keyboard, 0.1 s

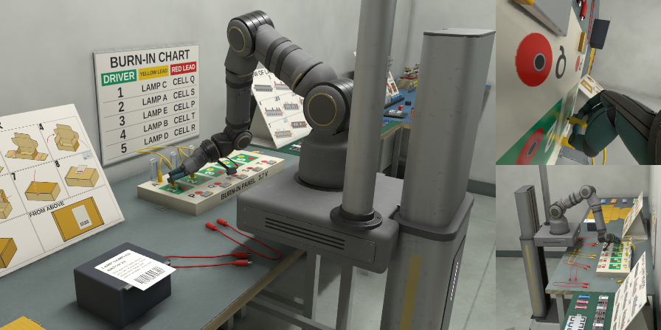R -195 448 1188, -79 58 20, -32 -11 -94, 1, tips 12 29 89, 15 47 92, 6 38 53. Base. Camera 499, 1 32 95, 100 -2 0

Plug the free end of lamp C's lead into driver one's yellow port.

> f1 x1
